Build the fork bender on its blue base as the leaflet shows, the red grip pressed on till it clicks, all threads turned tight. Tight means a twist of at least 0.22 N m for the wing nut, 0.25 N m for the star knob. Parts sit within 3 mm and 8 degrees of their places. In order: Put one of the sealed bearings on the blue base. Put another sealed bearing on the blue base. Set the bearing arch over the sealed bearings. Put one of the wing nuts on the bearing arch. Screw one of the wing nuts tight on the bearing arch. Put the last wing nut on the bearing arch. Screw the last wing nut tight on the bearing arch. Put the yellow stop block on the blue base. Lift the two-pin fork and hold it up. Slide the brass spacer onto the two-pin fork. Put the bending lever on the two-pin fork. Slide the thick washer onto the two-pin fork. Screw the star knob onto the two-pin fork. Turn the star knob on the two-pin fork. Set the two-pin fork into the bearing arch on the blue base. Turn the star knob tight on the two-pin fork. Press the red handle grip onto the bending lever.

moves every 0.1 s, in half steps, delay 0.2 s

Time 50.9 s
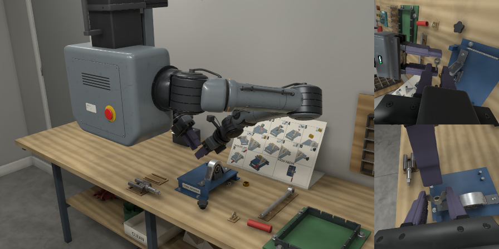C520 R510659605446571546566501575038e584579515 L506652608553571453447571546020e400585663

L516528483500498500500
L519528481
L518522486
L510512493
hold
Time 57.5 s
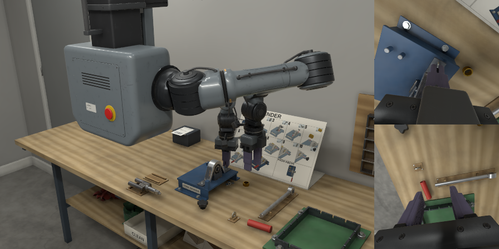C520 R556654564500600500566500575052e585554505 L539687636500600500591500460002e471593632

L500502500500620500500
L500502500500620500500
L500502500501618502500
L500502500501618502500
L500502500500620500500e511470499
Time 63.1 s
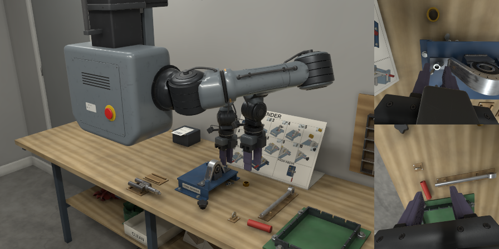C520 R556654564500600500566500575052e585554505 L539685636501600500429500429027e469595633

L500500500500382500500
L500500500500382500500
L500500500500382500500
L500500500500384500500
L500500500500384500500
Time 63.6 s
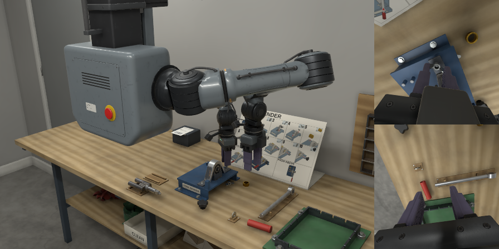C520 R556654564500600500566500575052e585554505 L539685636500600501533500406027e468600631

L500502500500390500473
L500512500500432500500
L500520500500484500500
L500516500500546500500
L500506500500594500500
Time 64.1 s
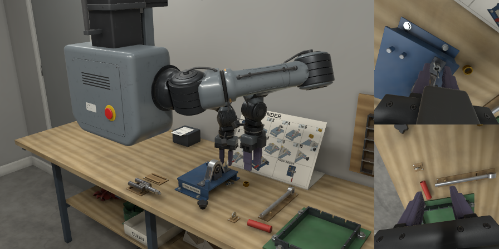C520 R556654564500600500566500575052e585554505 L539686636499600500593501463027e468604628

L501500502500614500500
L501500502500618500500
L501500502500618500500
L500500500500618500500
L500500500500618500500e504478512
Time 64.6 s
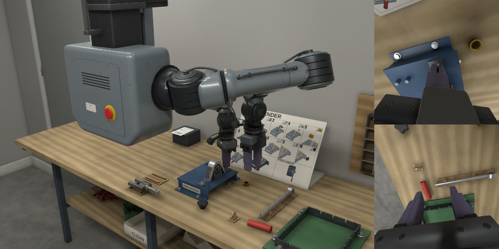C520 R556654564500600500566500575052e585554505 L539688636500600500527500404002e469602629

L500500500500618500500
L500500500500618500500
L500500500500618500500
L500500500500618500500
L500500500502618499500
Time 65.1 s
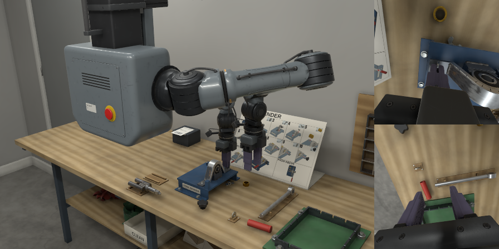C520 R556654565500600500566499575052e585554505 L539688636500600500425500434002e470597631

L500500500500618500500
L500500500500618500500
L500500500500620500500
L500500500500618500500
L500500500500618500500
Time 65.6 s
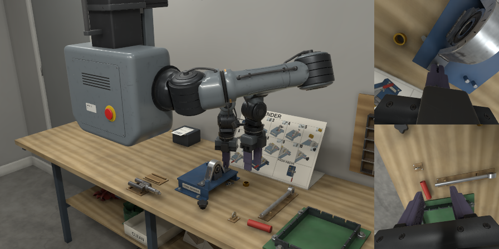C520 R556654564500600500566499575052e585554505 L539688636500600500408500539002e471592633

L500500500500618500500
L500500500500618500500
L500500500500618500500
L500500500500618500500
L500500500500618500500
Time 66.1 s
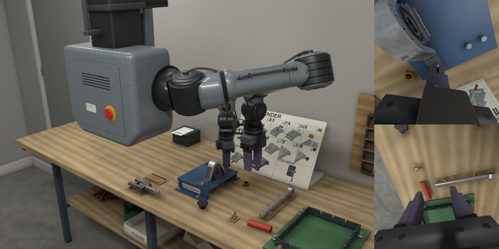C520 R556654564500600500566500575052e585554505 L539688636500600500496500600002e473586633

L500500500500618500500
L500500500500618500500
L500500500500618500500
L500500500500610500500
L500500500500568500500
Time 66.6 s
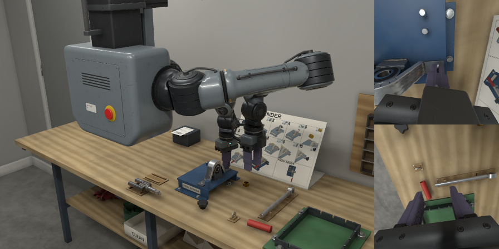C520 R556654564500600500566500575052e585554505 L539688636500600500588500547002e476578632

L500500500500522500500
hold
hold
L500498500500500500525
hold
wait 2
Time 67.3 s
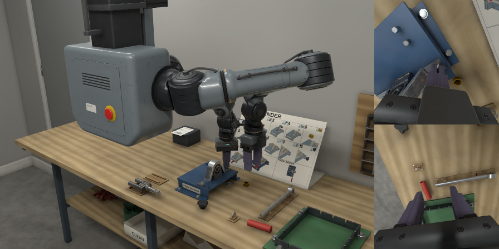C520 R556654564500600500566500575052e585554505 L539688636500600500600500507002e478574630

hold
hold
L500496500500474500500
L500484500500426500500
L501480502500392500500
